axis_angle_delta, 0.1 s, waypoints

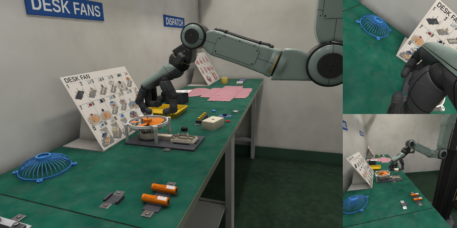R 535 25 945, 0 3 -100, 100 -2 0, 21, tips 22 28 128, 22 84 130, 8 52 90, -13 49 79. Base. Camera 180 750 1156, 38 -89 -25, -92 -38 -6

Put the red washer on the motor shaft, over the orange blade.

position: -0.3 -2.7 -0.1; rotation: -0.59 -0.06 -0.80 0.3; gripper: 1.8; thumb: 0.0 0.1 0.0; index: 0.0 -0.2 0.0; middle: 0.0 0.0 -0.1; ring: 0.0 0.0 -0.1
base: 0.0 0.0 0.1
